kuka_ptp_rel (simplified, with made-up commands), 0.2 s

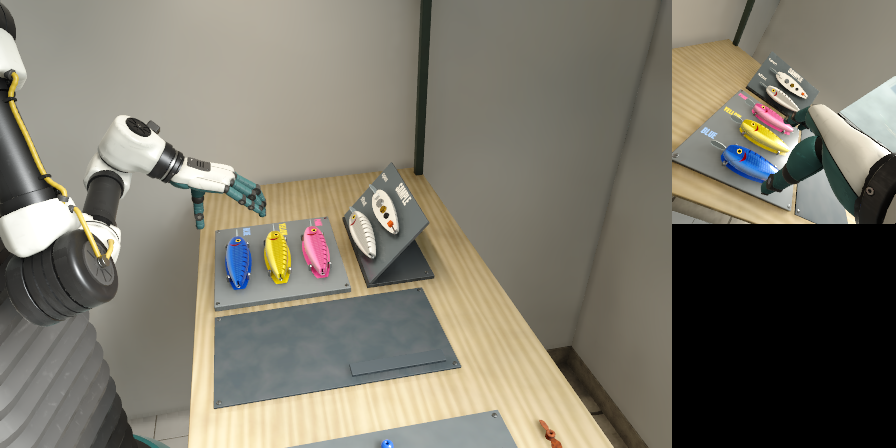R joints -35 23 132 -30 -93 88, 215 -416 124, 7 -19 -98, 24 -95 20, 96, tips 15 -12 123, 21 102 125, 4 107 125, -13 107 122, -28 104 102. Torso joints 430. Base. Camera -644 -690 646, 84 8 -53, 7 -100 -4

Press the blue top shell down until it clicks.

END
